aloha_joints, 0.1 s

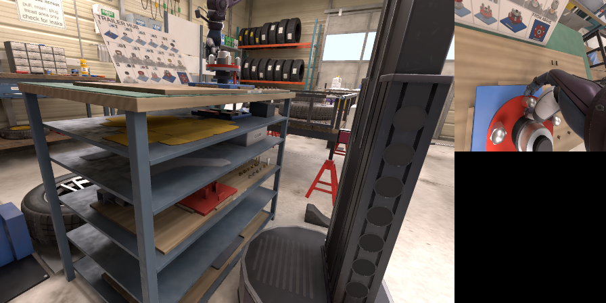R joints 74 36 -112 84 62 -63 116, 499 -179 977, -22 30 -93, 55 -75 -37, 23, tips 4 21 103, 20 51 103, 8 64 105, -8 36 47, -18 35 43. Torso joints 896. Base. Camera 125 707 891, 29 -91 -30, -95 -32 5
[1.294, 0.636, -1.962, 1.469, 1.086, -1.102, 2.023, 0.29, 0.004, 0.021, 0.103, 0.020, 0.051, 0.103, 0.008, 0.064, 0.105, -0.008, 0.036, 0.047, -0.018, 0.035, 0.043, 0.896, 0.000, 0.000, 0.000]

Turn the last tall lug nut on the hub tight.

[1.295, 0.634, -1.960, 1.466, 1.093, -1.103, 2.015, 0.44, 0.014, 0.014, 0.105, 0.021, 0.063, 0.105, 0.006, 0.062, 0.105, -0.008, 0.035, 0.051, -0.018, 0.033, 0.047, 0.896, 0.000, 0.000, 0.000]
